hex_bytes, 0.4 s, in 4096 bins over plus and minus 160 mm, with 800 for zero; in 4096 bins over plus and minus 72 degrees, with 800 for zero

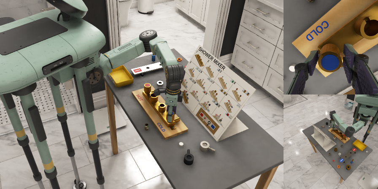R 138 941 977, 0 100 0, 21 0 98, 46. Base. Camera 1022, 0 64 77, 100 0 0

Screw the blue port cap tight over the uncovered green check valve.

8007FE7FF7FF8022C99D1800800800
